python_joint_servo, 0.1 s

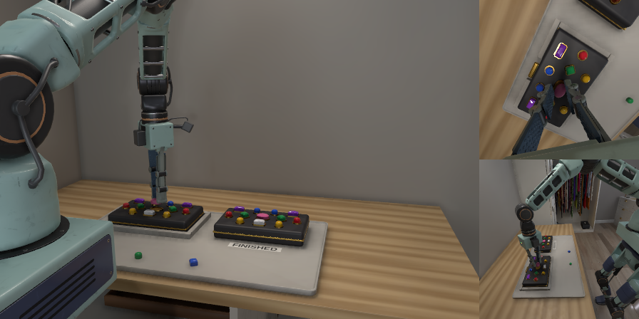R joints 11 56 31 78 -32 55 -106, 620 76 88, 0 -1 -100, -72 -69 0, 24. Torso joints 415. Base. Camera -350 -375 417, 95 23 -23, 24 -97 0
arm.servo_j([0.192, 0.978, 0.539, 1.361, -0.560, 0.954, -1.857])
arm.gripper.move(0.024)
torso.move(0.415)
base.move(0.000, 0.000, 0.000)

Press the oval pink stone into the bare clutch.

arm.servo_j([0.191, 0.978, 0.538, 1.361, -0.559, 0.954, -1.856])
arm.gripper.move(0.000)
